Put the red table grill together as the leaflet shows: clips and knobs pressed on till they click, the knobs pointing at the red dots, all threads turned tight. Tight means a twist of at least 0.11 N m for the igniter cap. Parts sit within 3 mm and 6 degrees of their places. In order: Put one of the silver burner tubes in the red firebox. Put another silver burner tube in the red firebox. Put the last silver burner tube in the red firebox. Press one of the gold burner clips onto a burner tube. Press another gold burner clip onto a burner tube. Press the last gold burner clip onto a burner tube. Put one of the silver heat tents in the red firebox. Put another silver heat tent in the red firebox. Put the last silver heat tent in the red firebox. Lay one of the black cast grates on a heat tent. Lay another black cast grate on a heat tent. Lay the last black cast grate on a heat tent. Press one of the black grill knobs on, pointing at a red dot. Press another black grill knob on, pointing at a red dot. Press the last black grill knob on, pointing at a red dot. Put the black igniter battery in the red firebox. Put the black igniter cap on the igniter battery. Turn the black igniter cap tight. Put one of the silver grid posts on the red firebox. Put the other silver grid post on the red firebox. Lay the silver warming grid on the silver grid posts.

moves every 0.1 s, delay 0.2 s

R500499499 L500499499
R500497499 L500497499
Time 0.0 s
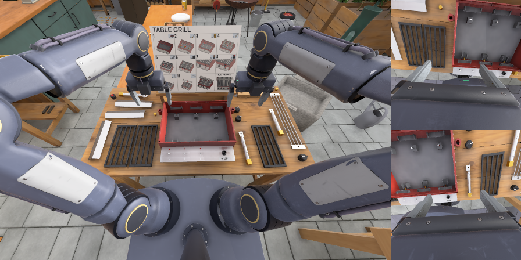C560 R547603336500600500600500501110e577536264 L459604339500600500600500502110e428535268

R500490499e500491500 L500490499e500491500
R500482499e500482500 L500482499e500482500
R500476499e500478500 L500476499e500478500
R500474498e500479500 L500474498e500479500
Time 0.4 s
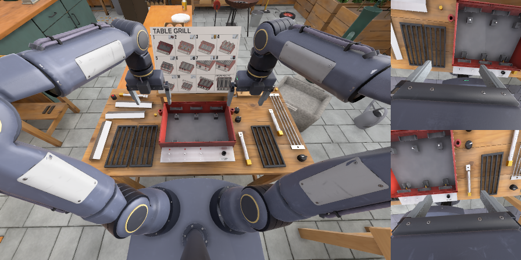C560 R547602336500600500600500501110e577537264 L459604339500600500600500502110e429536267

R500477499e500480500 L500477498e500480500
R500478499e500479501 L500478499e500479500
R500480499e500479501 L500480499e500479501
R500483499e500479501 L500483499e500479501
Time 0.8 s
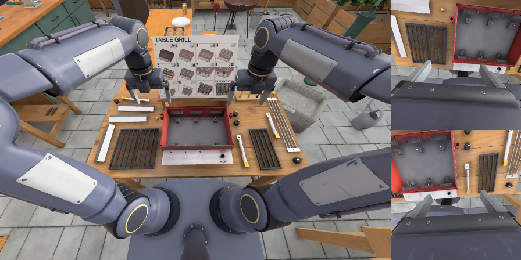C560 R547601336500600500600500501110e577537264 L459602339500600500600500502110e428536267

R500491499e500485501 L500491499e501485501
R500497499
hold
hold
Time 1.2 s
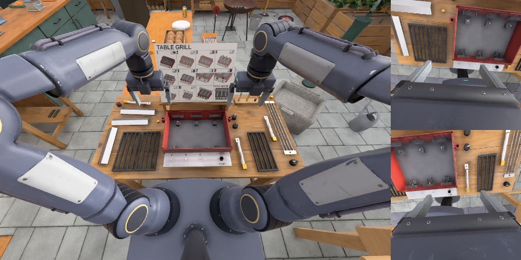C560 R547603336500600500600500502110e577536264 L460605339500600500600500502110e429535268

hold
hold
B505504500
B516511501
B527518502
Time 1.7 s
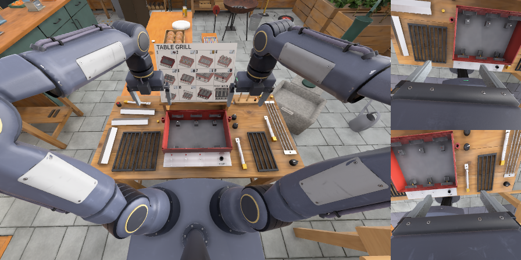C560 R547603336500600500600500502110e577536264 L460604339500600500600500502110e429535268

B530520502
L498500501 B526517502
B513508501
hold
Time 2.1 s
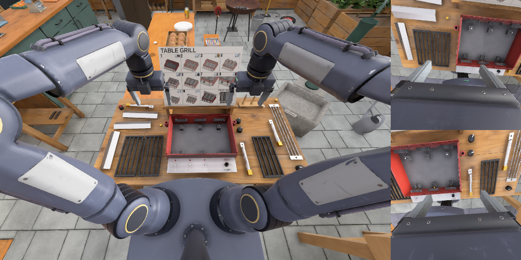C560 R547603336500600500600500502110e577536264 L459604339500600500600500502110e429535268

hold
hold
hold
hold
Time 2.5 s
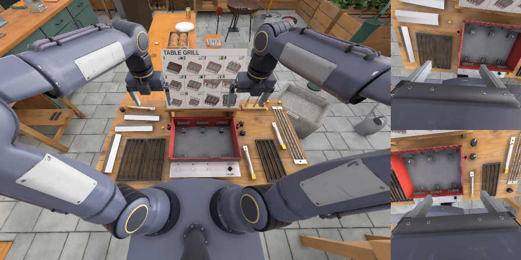C560 R547603335500600500600500501110e576536264 L459604338500600500600500502110e428535267

hold
hold
hold
hold
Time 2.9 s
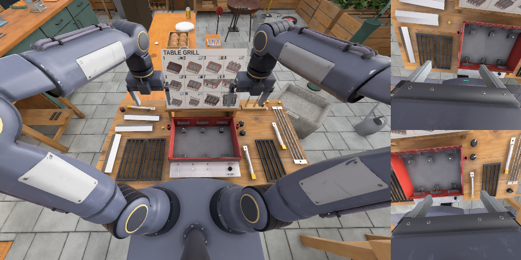C560 R547603336500600500600500501110e577536264 L459604339500600500600500502110e429535267

L493507507500502500460
L485516516500504500460
L479523523500511501460
L476527527501518502460
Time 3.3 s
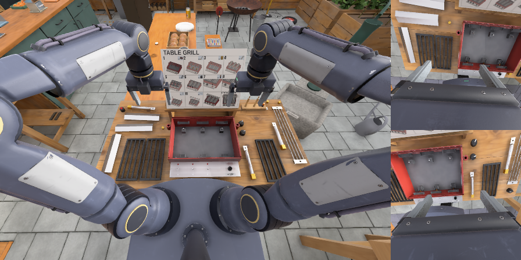C560 R547603336500600500600500502110e577536264 L458605340500600500600500500110e429535269

L471531532501524503460
L469533534501527503460
L468534535502529503472
L469534535502529503500
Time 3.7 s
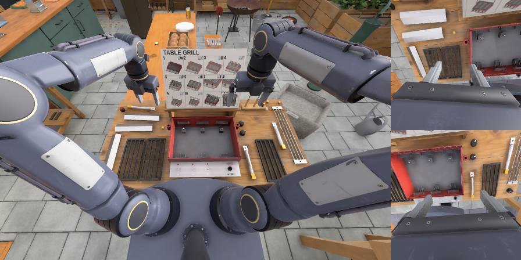C560 R547603336500600500600500502110e577536264 L448617352497600500597503476057e429538279

L469535536502529503500
L469534537503529503500
L469534537504529502500
L469533536504529502500
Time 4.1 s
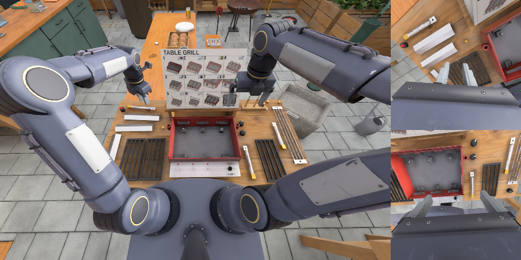C560 R547603336500600500600500502110e577536264 L434633368494600504578507438029e427546293

L469534536503529502500
L470534537503529501500
L471534538504529501500
L471533537504529501500
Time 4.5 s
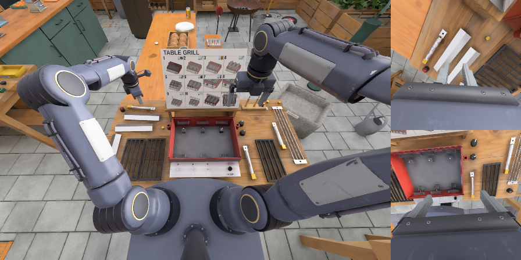C560 R547603336500600500600500502110e577536264 L421648384495599510544511411029e421559306

L474530532504524500500
L476527529503519500500
L481520523503512500500
L486516517502506500500
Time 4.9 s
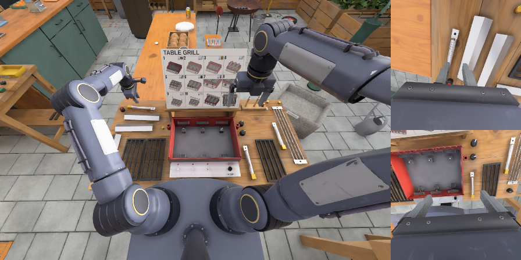C560 R547603336500600500600500502110e577536263 L408663400500599515504515401029e414579317

L492508509
hold
hold
L501499499
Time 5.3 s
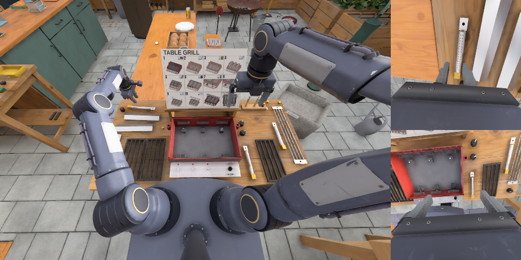C560 R547603336500600500600500502110e577536263 L402670408502599517493517402029e414593322

hold
L501501499
L501508499
L501518499
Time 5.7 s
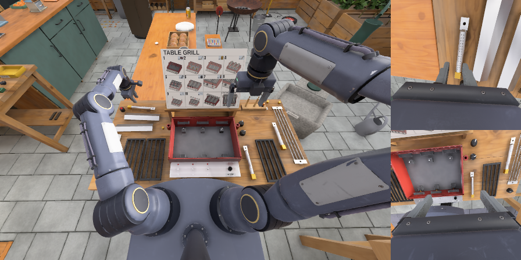C560 R547603336500600500600500502110e577536263 L402670408502598518493518402029e413593322

L501527499
L501531499
L500531499
L500527499
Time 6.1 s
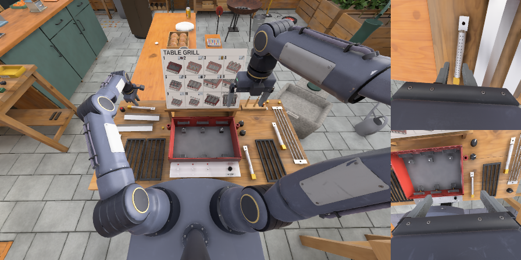C560 R547603336500600500600500502110e577536263 L402679408502598517493517402029e413597323

L500520499
L501513499
L501506499
hold
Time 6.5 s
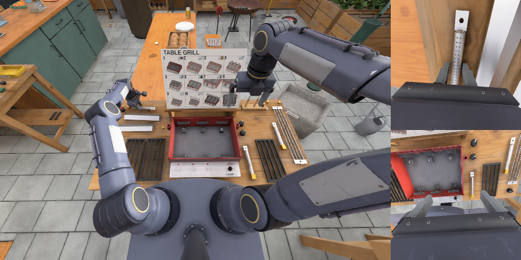C560 R547603336500600500600500502110e577536263 L402691408502598517493517402029e414605325

hold
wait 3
L501498498
hold
hold
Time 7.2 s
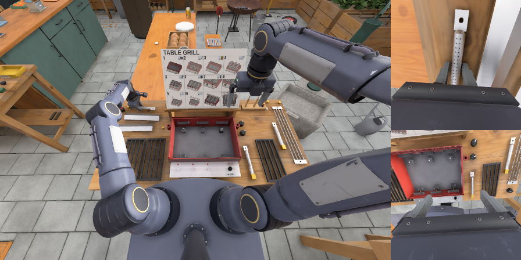C560 R547603336500600500600500502110e577536263 L402691408502598517493518402029e414606325

hold
L500499499500501500471
hold
hold
hold
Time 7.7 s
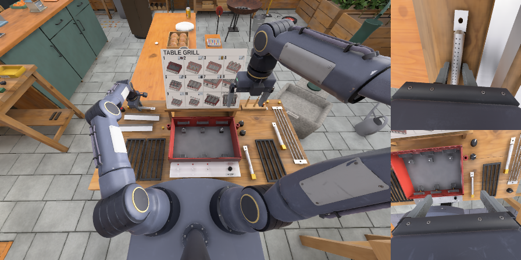C560 R547603336500600500600500502110e577536263 L402691408502598517492518402029e414606325

hold
hold
L501492497
L502482493
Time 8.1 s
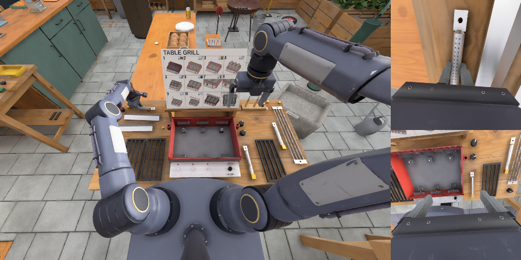C560 R547603336500600500600500502110e577536263 L402691408502598517492517402020e414606325

L503473484500497500500
L505470471500493500500
L507468459500487500500
L509467449500479500500
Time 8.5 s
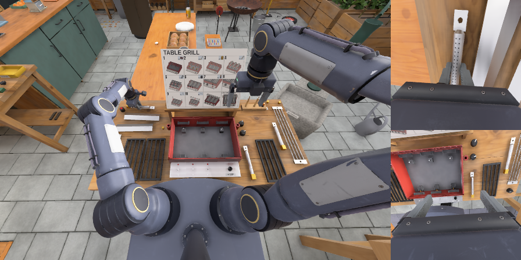C560 R547603336500600500600500501110e577536263 L403685404501598518494518402020e412597322

L512467444499474500500
L514469444499473500500
L519472446499473500500
L528475447499472499500
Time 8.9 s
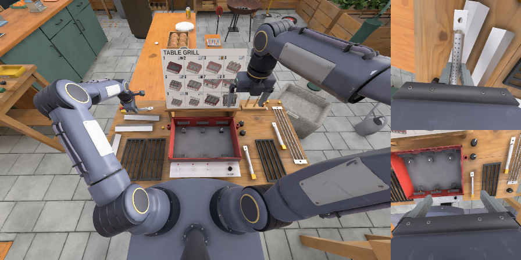C560 R547603336500600500600500502110e577536264 L407671384496598518522518404020e412569309

L537479451499472499500
L544483457499473500500
L550488462499473500500
L555492467499472500500
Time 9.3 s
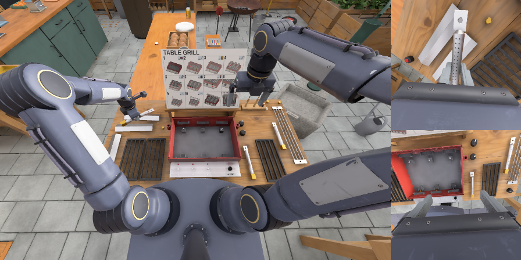C560 R547603336500600500600500502110e577536264 L418661362490598515559518421020e422550296

L558495471499472500500
L560497474499473500500
L561499476500473500500
L561501477500472500500
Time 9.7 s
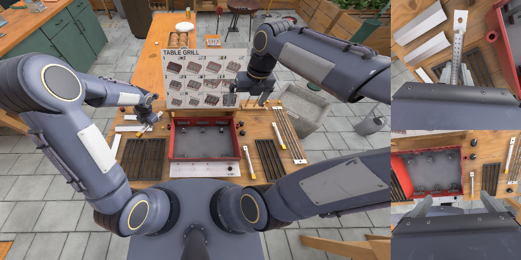C560 R547603336500600500600500502110e577536264 L441657348485598509586517451020e436542290

L557503479499475500500
L555505481500480500500
L546509483500486500500
L533513487500493499500
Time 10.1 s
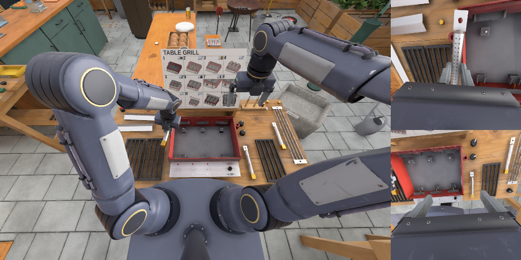C560 R547603336500600500600500502110e577536264 L466658338482598502598518488020e454541291

L519512492500497499500
L508506497
hold
hold
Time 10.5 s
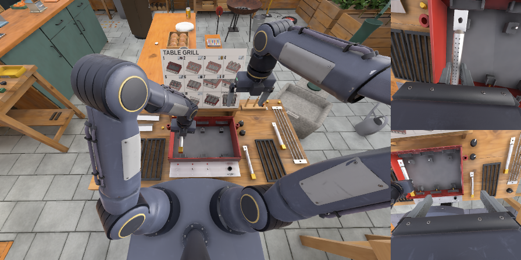C560 R547603336500600500600500502110e576536264 L481663333482598500598518502020e465544292

hold
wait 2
L498499499
hold
hold
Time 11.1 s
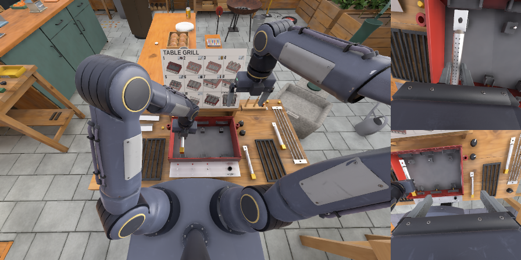C560 R547603336500600500600500502110e576536264 L482663333482598500598518502020e466544292

hold
L500507500499500497500
L499516500499500495500
L499521500499500492500
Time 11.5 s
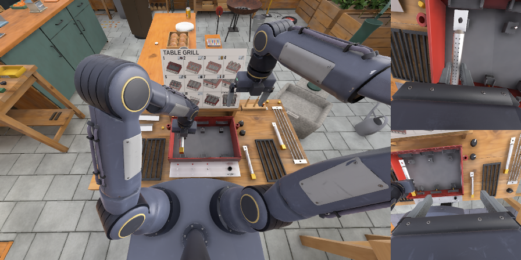C560 R547603336500600500600500502110e576536264 L482663333482598500598518502020e465544292

L500522500498500491500
L500518499498500493500
L500512499499500496500
L500508498
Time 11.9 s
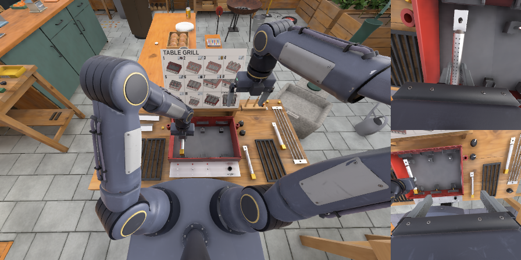C560 R547603336500600500600500502110e577536264 L482672333493600497600507501020e462548299

L500506499
L499506500501500500500
L499505501502501500500
L499503500502501500500
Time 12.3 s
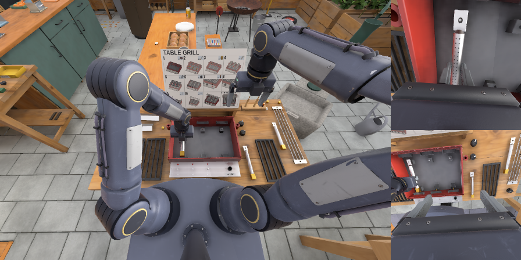C560 R547603336500600500600500502110e577536264 L482677333496600496600504501020e461551303

L498501500501501500500
L498501499501501502500
L499503499501501505500
L500505498501500509500
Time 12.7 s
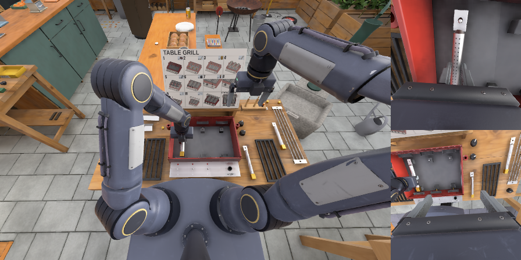C560 R547603336500600500600500502110e576536264 L482679333496600498600504500020e462551303

L500506498501499511500
L500503499501500507500
hold
hold
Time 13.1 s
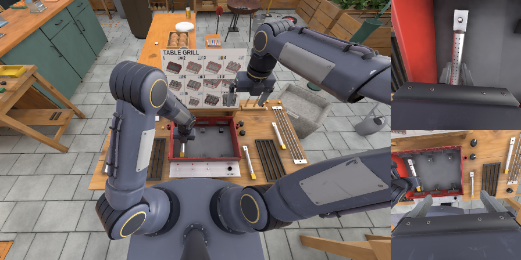C560 R547603336500600500600500502110e576536264 L482681333485599500599515501020e472553302

hold
hold
hold
L500500498
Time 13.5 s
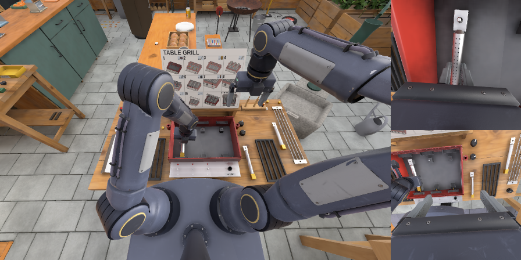C560 R547603336500600500600500502110e576536264 L482681333483598500598517500020e474554302

hold
hold
hold
L500501499500500500510
L500501499500500500509
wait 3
L499499499
L499491499
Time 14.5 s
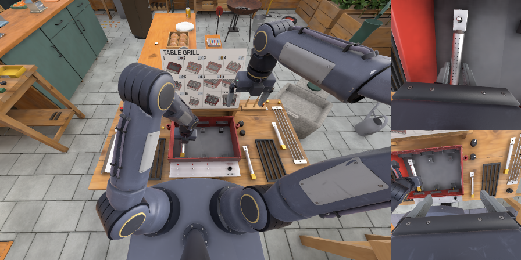C560 R547603336500600500600500502110e576536264 L482682333482598500598518501030e475554302

L499479499
L499467499
L499456499
L500448499
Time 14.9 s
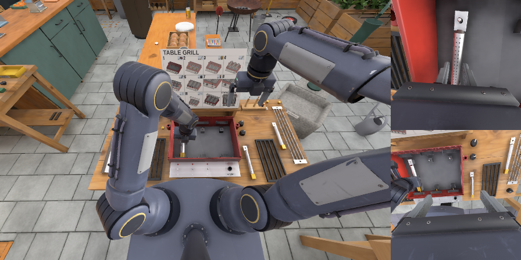C560 R547603336500600500600500502110e576536264 L482677333483598500598517500029e473551299

L500443499
L500444499
L499448499
L499457499
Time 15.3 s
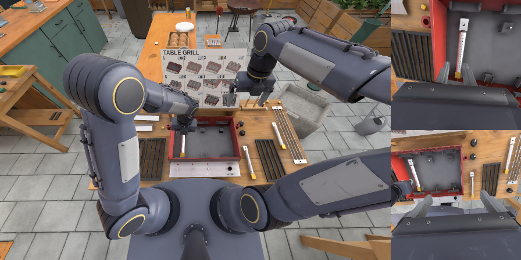C560 R547603336500600500600500502110e576536264 L482656333483599500599517500029e463541288

L500465499
L500477499
hold
L499498500
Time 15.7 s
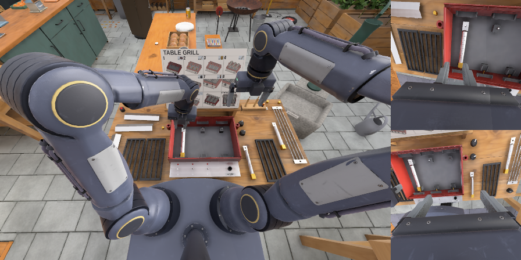C560 R547603336500600500600500502110e577536264 L482636333483599500599517500029e455536279

hold
hold
hold
hold
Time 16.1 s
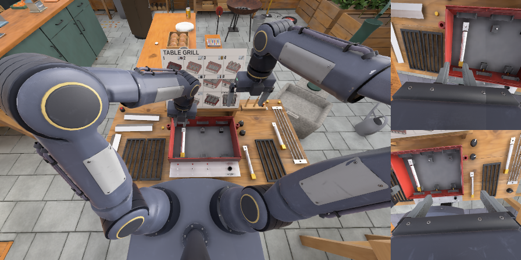C560 R547603336500600500600500502110e577536264 L482634333483598500598517500029e454535278

B499493500
B497482500
B494469500
L504499498 B492458500
B491450500
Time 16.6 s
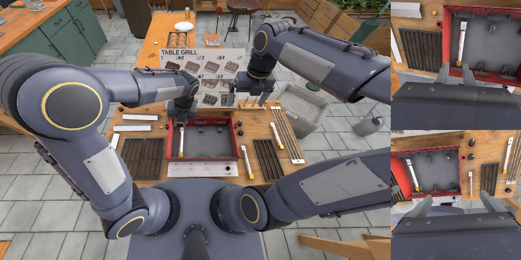C560 R547603336500600500600500502110e576536264 L482634333483599500599517501029e454535278

B489443501
B489439501
B489438500
B489439500
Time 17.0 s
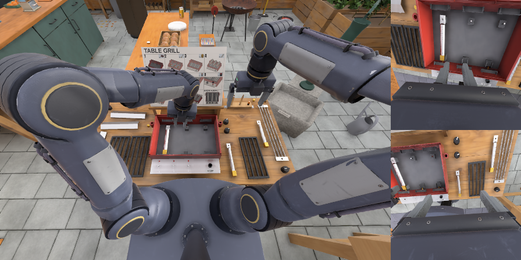C560 R547603336500600500600500501110e573536264 L482634333483598500598517501029e451535278

B489443500
B491451500
B493461500
B495471500
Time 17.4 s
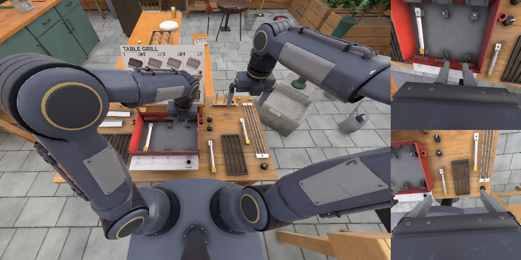C560 R546603336500600500600500502110e573536265 L481634333482598500598518501029e450535278

B497485500
hold
hold
hold
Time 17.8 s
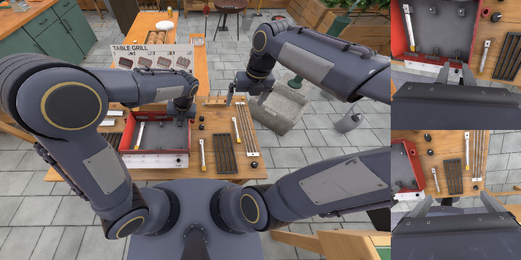C560 R546603336500600500600500502110e575536264 L481634333482598500598518501029e453535278

hold
hold
hold
hold
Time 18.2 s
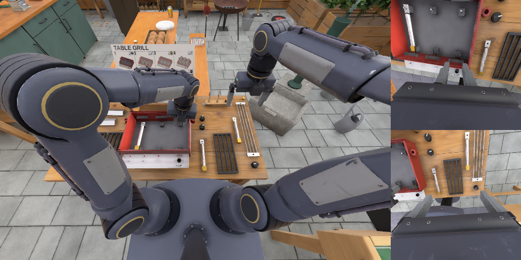C560 R547603336500600500600500502110e576536264 L482634333483598500598517501029e454535278

hold
R499503499e500504501 L500504499e500504500
R500511499e500512501 L500511499e500512500
R500520499e500519501 L499519499e500519501
R499524499e500521501 L499524499e501522502
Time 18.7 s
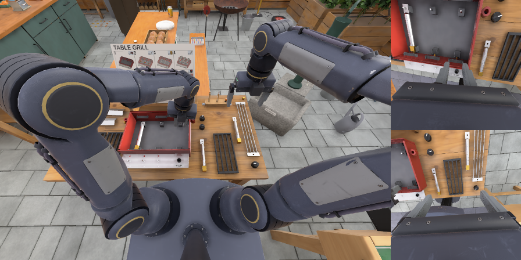C560 R547603336500600500600500502110e577535264 L482634333483598500598517501029e454535278

R499524499e500521501 L499525499e502522502
R500522499e500520500 L500522499e501521501
R500520498e500520500 L500520499e500520500
R499518498e500521500 L499519499e500520500
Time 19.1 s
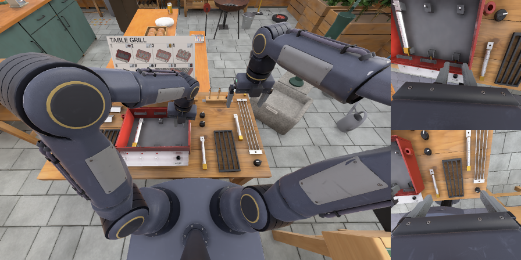C560 R547605336500600500600500501110e577535264 L482636333482598500598518501029e455535279

R499513499e500520500 L499513499e498519498
Re500513500 L500505499e498512498
hold
hold
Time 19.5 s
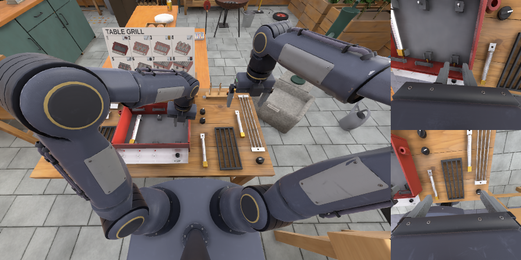C560 R547603336500600500600500501110e577535264 L482634333482598500598518501029e454535278

hold
hold
R506509506500500500460 L513502491500500498500
R512519515500500500460 L528505483500499496500
R518527522500500500460 L540510478500499494500
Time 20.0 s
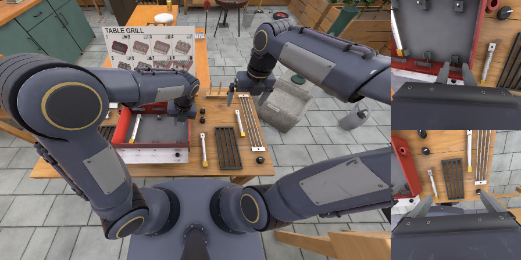C560 R547603336500600500600500501110e577536264 L482634333483598500598517501029e454535278

R520533526 L546516475500498492500
R522540528 L547523474500498490500
R522543527501500500460 L540527477500499491500
R520547525501500500460 L526529484501499494500
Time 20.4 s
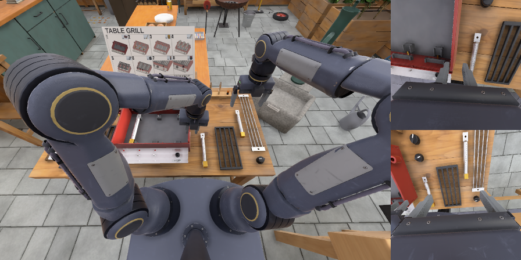C560 R554614345500600499600500502100e577538273 L498638325491600500600509502029e459536277

R518549523501500500464 L513527491
R514547518 L505516497
R509544512
R504536506 L499500499
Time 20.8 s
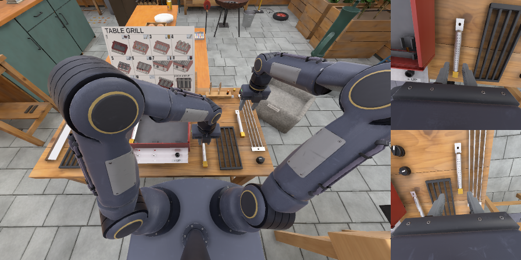C560 R563634356499600499600501502043e578544287 L510650318499600500600501504029e467538280

R502527502
R500515500
hold
hold
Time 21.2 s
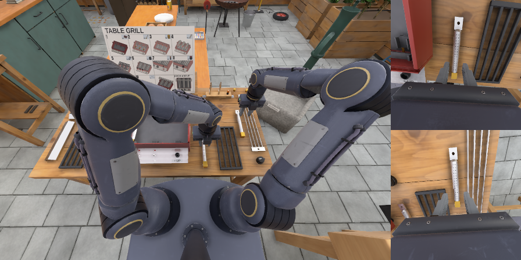C560 R566651360500600499600500502036e579549296 L511652317500600500600500504029e468539281

hold
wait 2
R499498499 L499499500
hold
hold
